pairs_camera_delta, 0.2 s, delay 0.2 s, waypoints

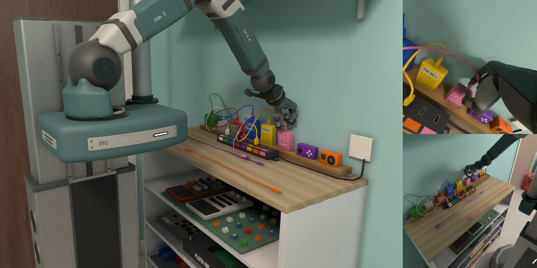R 299 -19 1226, 10 91 40, 84 -29 46, 2, tips 17 35 107, 19 57 108, 7 45 63. Base. Camera 376, 1 -97 -24

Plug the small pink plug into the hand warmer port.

position x=-1 y=+9 z=+3 rotation rx=-0.9 ry=-0.6 rz=-0.2 grip=-2 thumb thumb_x=+4 thumb_y=+26 thumb_z=-17 index index_x=+6 index_y=-25 index_z=-20 middle middle_x=+0 middle_y=+0 middle_z=+0 | base forward=+0 left=+0 turn_left=+0.0
